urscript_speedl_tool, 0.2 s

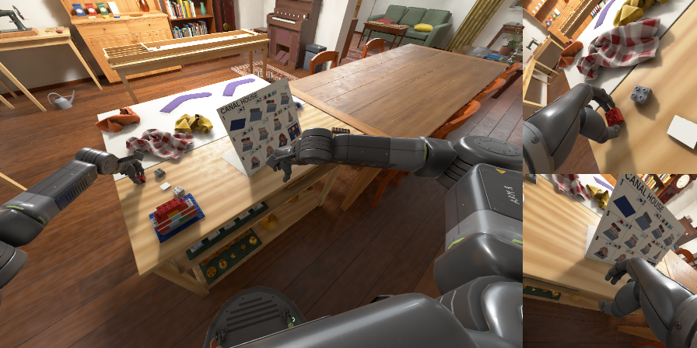R 74 453 399, 0 100 0, -39 0 92, 42, tips 15 18 124, 24 75 126, 6 75 125, -10 40 66, -21 39 60. L -503 563 466, 0 100 0, 36 0 -93, 35, tips 15 -21 124, 24 -72 125, 7 -71 126, -10 -41 66, -21 -39 60. Base. Head -13 46. Camera 586, 1 75 66, 100 -1 0

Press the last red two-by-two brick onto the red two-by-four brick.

speedl(in_tool([0.000, 0.000, 0.000, 0.00, 0.00, 0.00]), a=5) # right
rq_move(144) # right
set_thumb([0.000, 0.000, 0.000]) # right
set_index([0.000, 0.000, 0.000]) # right
set_middle([0.000, 0.000, 0.000]) # right
set_ring([0.000, 0.000, 0.000]) # right
set_little([0.000, 0.000, 0.000]) # right
speedl(in_tool([0.000, 0.001, 0.003, 0.00, 0.00, 0.00]), a=5) # left
rq_move(182) # left
set_thumb([0.000, -0.012, 0.000]) # left
set_index([0.000, 0.017, 0.000]) # left
set_middle([0.000, 0.021, 0.000]) # left
set_ring([0.000, 0.000, 0.000]) # left
set_little([0.000, 0.000, 0.000]) # left
set_base([0.000, 0.000, 0.00])
set_head([0.00, 0.00])
